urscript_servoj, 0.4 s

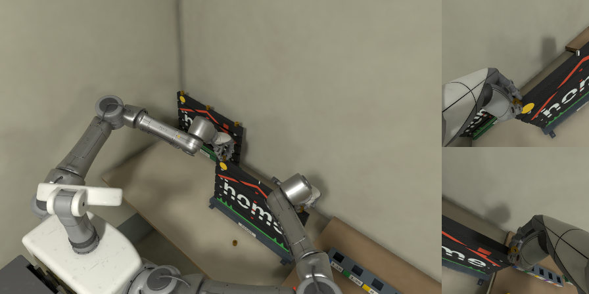R joints 88 89 -82 119 68 -68 72, 642 -400 329, 0 0 -100, 97 -26 0, 11, tips 16 36 134, 25 61 135, 7 65 134, -11 46 60. L joints 102 41 -85 103 69 -68 76, 689 -26 330, 0 1 -100, -97 26 0, 9, tips 17 -39 133, 26 -64 135, 5 -67 135, -11 -47 60. Torso joints 702. Base. Camera -131 -519 1270, 62 39 -68, 56 -83 4
servoj([1.5278, 1.5581, -1.4318, 2.0796, 1.1939, -1.1783, 1.2491]) # right
rq_move(227) # right
set_thumb([0.016, 0.036, 0.134]) # right
set_index([0.025, 0.061, 0.135]) # right
set_middle([0.007, 0.065, 0.134]) # right
set_ring([-0.011, 0.046, 0.060]) # right
servoj([1.7738, 0.7238, -1.4772, 1.8055, 1.2027, -1.1841, 1.3232]) # left
rq_move(232) # left
set_thumb([0.017, -0.039, 0.133]) # left
set_index([0.026, -0.064, 0.135]) # left
set_middle([0.005, -0.067, 0.135]) # left
set_ring([-0.011, -0.047, 0.060]) # left
set_torso([0.702])
set_base([0.000, 0.000, 0.0000])

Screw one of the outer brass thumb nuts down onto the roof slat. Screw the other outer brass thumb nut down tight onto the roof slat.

servoj([1.5407, 1.5122, -1.4378, 2.0865, 1.1464, -1.3536, 1.5130]) # right
rq_move(255) # right
set_thumb([0.020, 0.069, 0.119]) # right
set_index([0.022, 0.046, 0.128]) # right
set_middle([0.006, 0.051, 0.128]) # right
servoj([1.7399, 0.7579, -1.4369, 1.7912, 1.2808, -1.0551, 1.0251]) # left
rq_move(255) # left
set_thumb([0.018, -0.068, 0.120]) # left
set_index([0.022, -0.045, 0.127]) # left
set_middle([0.006, -0.050, 0.127]) # left
set_base([0.000, 0.000, -0.0005])
